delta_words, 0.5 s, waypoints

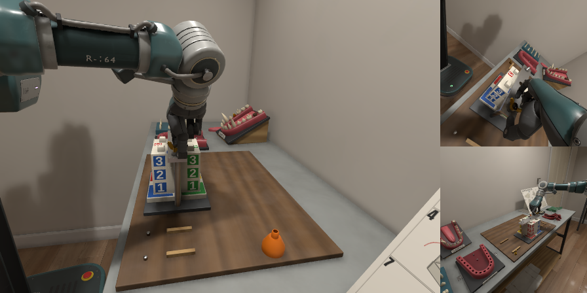R -82 181 451, 0 100 0, -29 0 96, 27, tips 16 18 108, 17 74 108, 6 44 68, -10 41 60, -22 40 55. Camera 1151, 2 34 94, 100 -5 0

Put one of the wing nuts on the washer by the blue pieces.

R left 2 up 1 near 2 open 28t500483517i499522518m500500507r500499506l501499504
